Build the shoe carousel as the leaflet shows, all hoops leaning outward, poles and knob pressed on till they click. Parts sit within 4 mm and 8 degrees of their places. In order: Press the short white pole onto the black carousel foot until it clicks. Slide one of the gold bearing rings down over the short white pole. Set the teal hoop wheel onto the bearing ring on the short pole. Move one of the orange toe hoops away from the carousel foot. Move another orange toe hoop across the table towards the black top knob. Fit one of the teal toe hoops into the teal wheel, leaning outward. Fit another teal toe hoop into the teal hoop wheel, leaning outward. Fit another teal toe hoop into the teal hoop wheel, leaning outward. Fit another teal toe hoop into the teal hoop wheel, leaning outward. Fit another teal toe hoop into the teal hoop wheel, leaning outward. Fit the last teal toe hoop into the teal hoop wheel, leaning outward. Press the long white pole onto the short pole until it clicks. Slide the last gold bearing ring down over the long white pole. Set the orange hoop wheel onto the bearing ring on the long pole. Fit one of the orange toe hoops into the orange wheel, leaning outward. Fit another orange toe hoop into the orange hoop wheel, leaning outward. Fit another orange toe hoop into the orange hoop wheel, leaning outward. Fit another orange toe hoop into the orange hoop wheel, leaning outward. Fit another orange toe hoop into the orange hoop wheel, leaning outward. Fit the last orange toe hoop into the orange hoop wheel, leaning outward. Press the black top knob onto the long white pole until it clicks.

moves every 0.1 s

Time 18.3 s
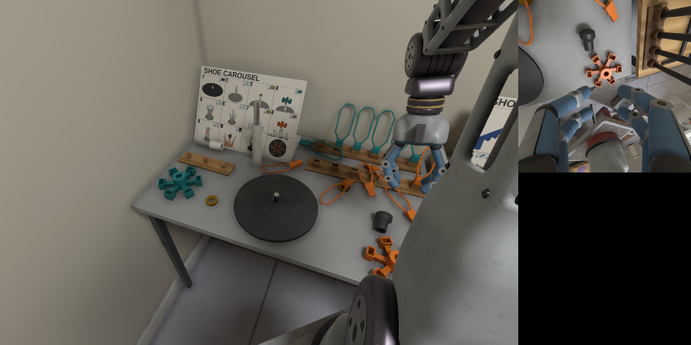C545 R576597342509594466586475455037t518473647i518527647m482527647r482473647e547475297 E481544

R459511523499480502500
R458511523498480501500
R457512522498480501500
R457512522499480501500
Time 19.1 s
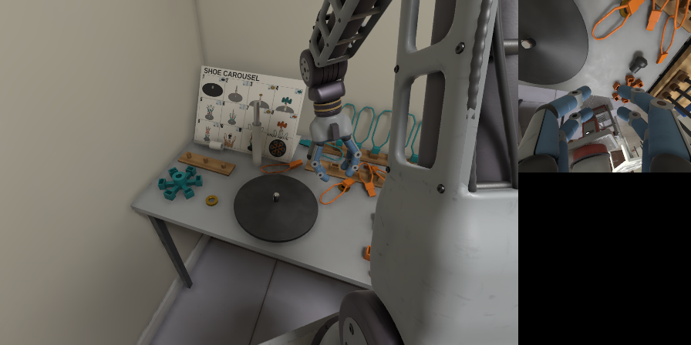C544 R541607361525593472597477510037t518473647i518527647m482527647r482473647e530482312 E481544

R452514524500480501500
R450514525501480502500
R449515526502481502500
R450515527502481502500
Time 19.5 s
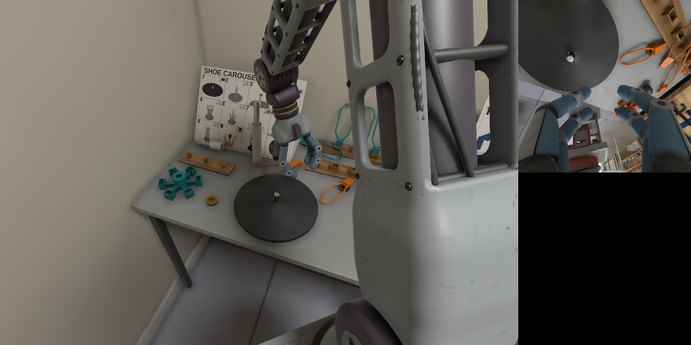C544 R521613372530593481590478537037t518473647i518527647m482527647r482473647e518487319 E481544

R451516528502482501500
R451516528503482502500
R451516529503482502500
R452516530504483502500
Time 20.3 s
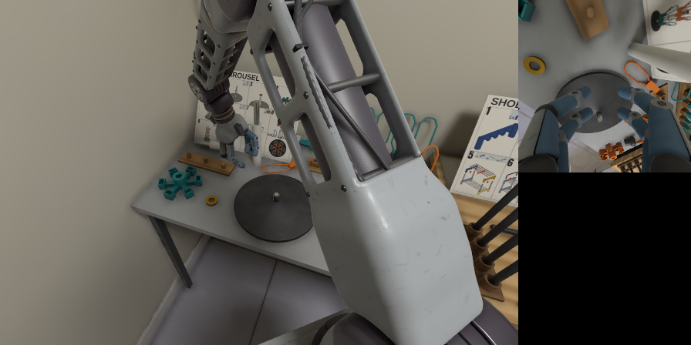C545 R482626398530595504565477573037t518473647i518527647m482527647r482473647e496505331 E481544

R458515538506485502500
R460515540506486502500
R462515542507486502500
R465514544508487503500
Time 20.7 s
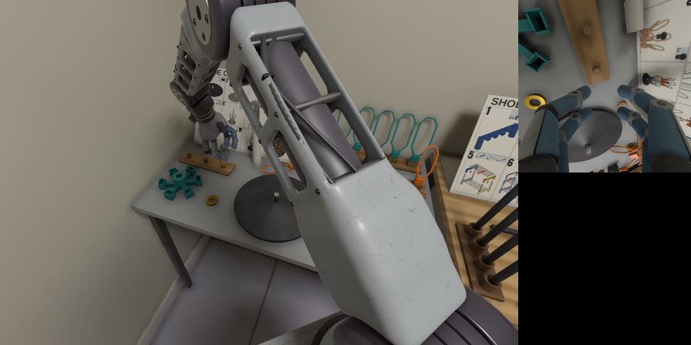C544 R465632414526595517549472582037t518473647i518527647m482527647r482473647e488518337 E481544

R468514546508487503500
R471513548509487502500
R476513547509488501500
R482511539508491501500
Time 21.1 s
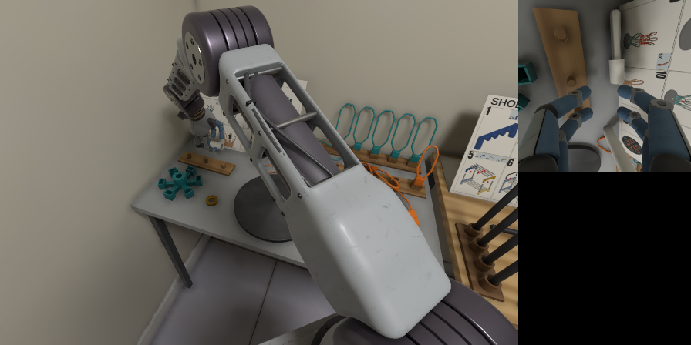C544 R453638434519593531535464586037t518473647i518527647m482527647r482473647e483533343 E481544

R489508530506494501500
R495504517
hold
R500500501501499501500
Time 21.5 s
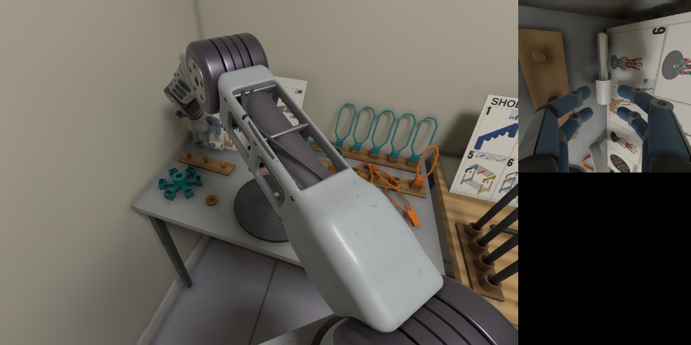C545 R450640442517591537531460586037t518473647i518527647m482527647r482473647e482540345 E481544

hold
R500500500500500500500
hold
hold
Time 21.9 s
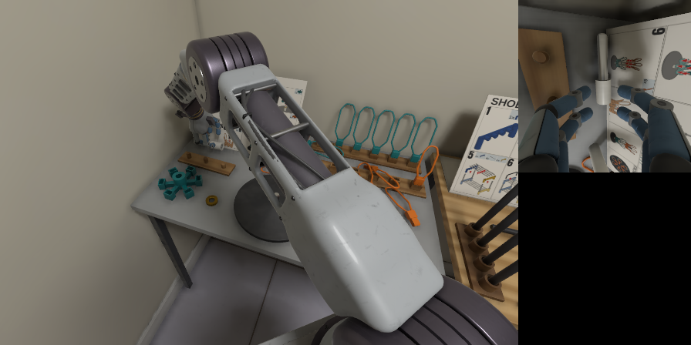C545 R450640442516591537531459586037t518473647i518527647m482527647r482473647e482540345 E481544

hold
R503510501
R506521503
R507527506
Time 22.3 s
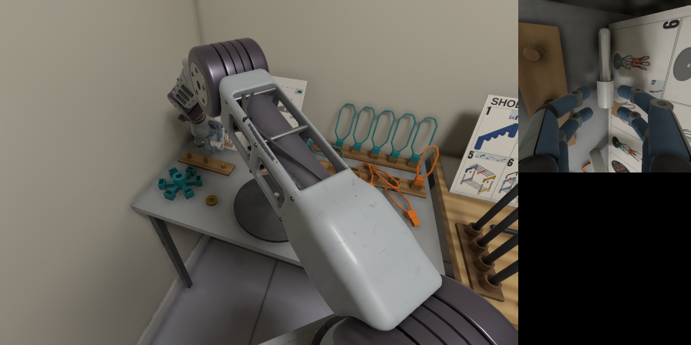C545 R451646443516591537531460586037t518473647i518527647m482527647r482473647e482542346 E481544

R505523508
R504520508
R503515507
R501508504
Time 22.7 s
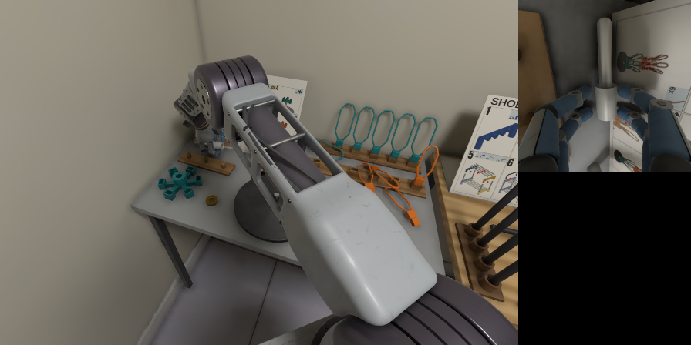C544 R453652445516591537531459586036t518473647i518526647m482527647r482473647e483550349 E481544

hold
Rt500498500
Rt500501500i500498500m500498500r500502500
Rt500504500i500495500m500495500r500505500
Rm500495500r500505500
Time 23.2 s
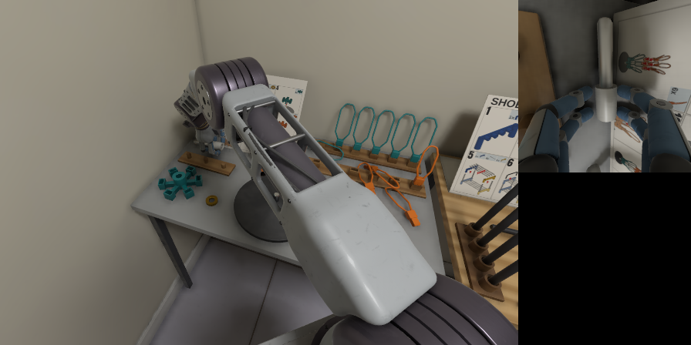C544 R453653446516591537531460586032t518477646i518525647m482525647r482475647e483550349 E481544

Rt500504501i500495500m500495500r500505500
Rt500499501i500501500m500495500r500505500
Rt500501500i500497499m500498499r500502499
Rt500510496i500482494m500483494r500516494
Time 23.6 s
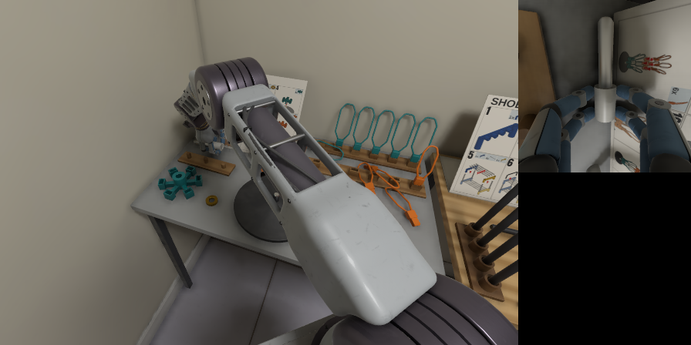C544 R453653446516591537531459586028t518479647i518524647m482522647r482479647e483550349 E481544

Rt500521491i500467486m500469486r500530486
Rt500527487i500460479m500461479r500539479
Rr500538479
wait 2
R500486500r500537480
R501473498
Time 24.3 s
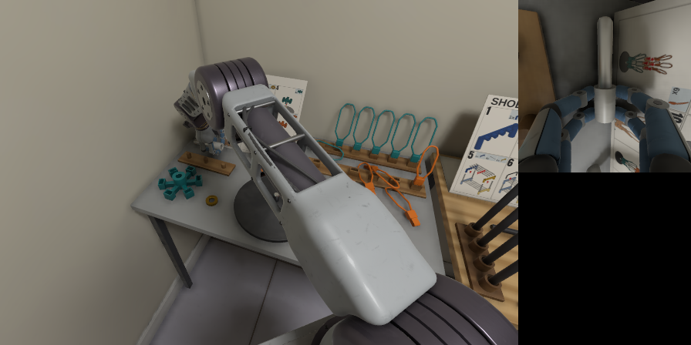C545 R453653446516591537531459586024t518481646i518521646m482520646r482480646e483550349 E481544

R503468488497501502500
R507476474494503504500
R511483460491505505500
R513490451489506506500
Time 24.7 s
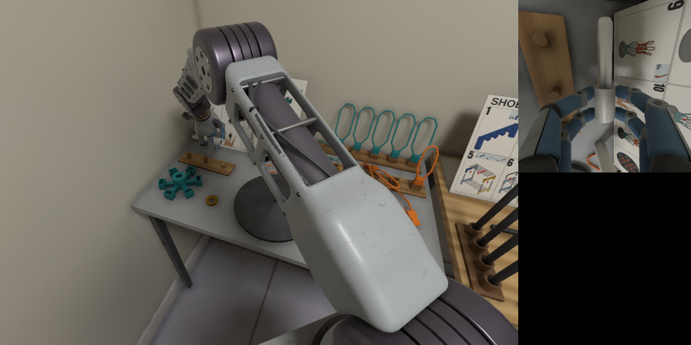C544 R455641436513594531535467587024t518481646i518521646m482520646r482480646e486534345 E481544

R514496446488507506500
R515498445489508506500
R517502445489509506500
R519506446489509506500
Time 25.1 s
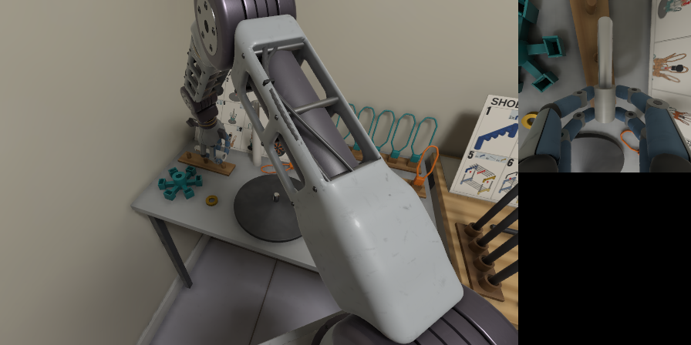C544 R460641414507599515547483587024t518481646i518521646m482520646r482480646e491519339 E481544

R520510450489510505500
R519514455489510504500
R514519467492508503500
R509522480495505502500
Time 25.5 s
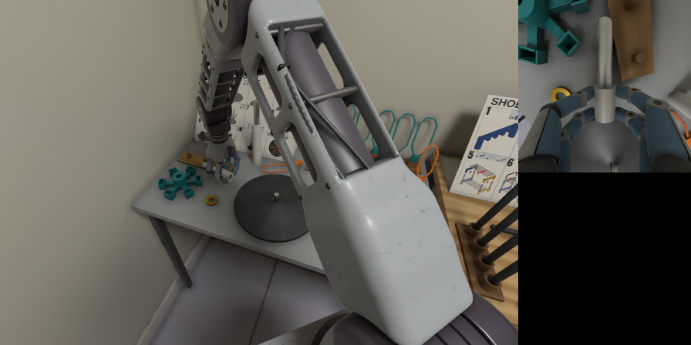C544 R467646395502600502558498581024t518481646i518521646m482520646r482480646e494513337 E481544

R504522492
R502518498
R500510500
hold
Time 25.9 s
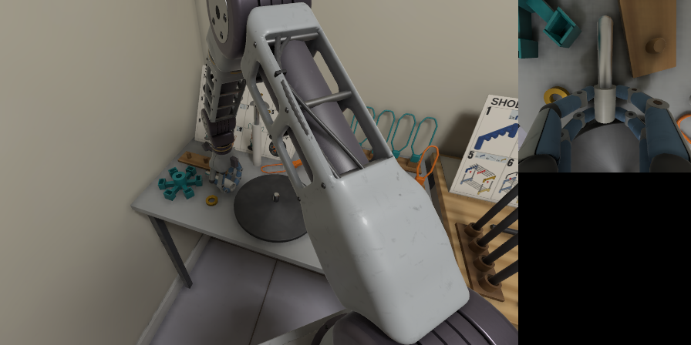C544 R468653393501600499560500580024t518481646i518521646m482520646r482480646e494517339 E481544

hold
Rt500520491i500470486m500471486r500529486
Rt500507498i500489497m500489497r500511497
Rt500499500i500500501m500500501r500500501
Ri500501500m500501500r500499500
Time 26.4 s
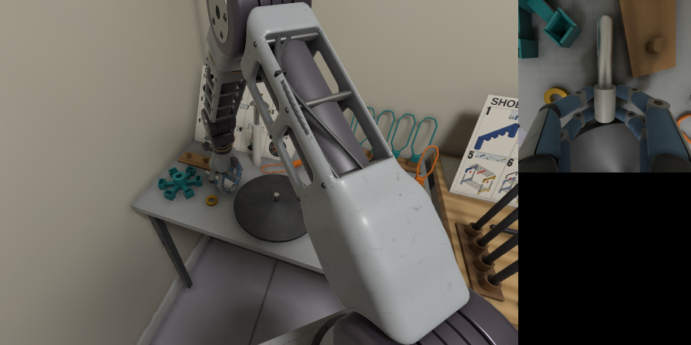C544 R468653393501600499560500580028t518479646i518523647m482522647r482478647e494517339 E481544

hold
Rt500499500i500500499m500500499r500500499
Rt500497500i500502500m500502500r500498500
Rt500494500i500505500m500506500r500494500
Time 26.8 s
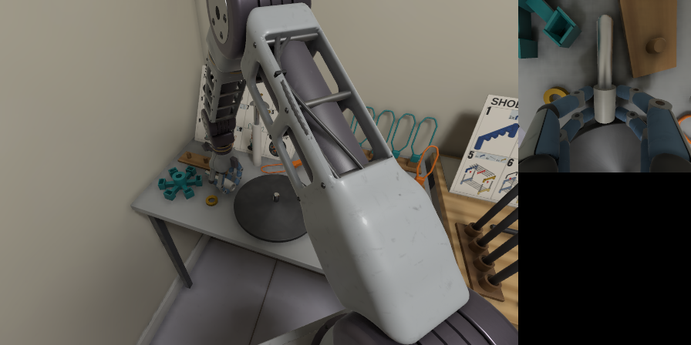C544 R468653393501600499560500580032t518476646i518525646m482523647r482476647e494517339 E481544

Ri500505500m500506500
Ri500503500m500504500
hold
hold
R497500503496501495500t500498500i500502500m500502500r500498500
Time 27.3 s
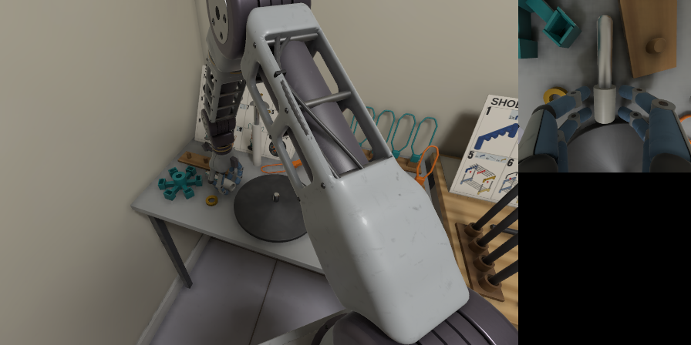C544 R468653393501600499560500580040t518472646i518528646m482528647r482472647e494517339 E481544

R494500505493501491500
R492500507491501488500i500501500
R493499506491501488500
R493502506491502489500
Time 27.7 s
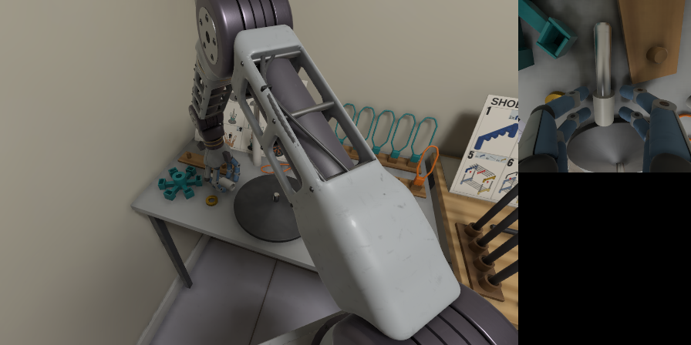C545 R466653395515598488561500579043t518470646i518530646m482530647r482470647e489525342 E481544

R494503505493502490500
R496503503496501494500
hold
hold
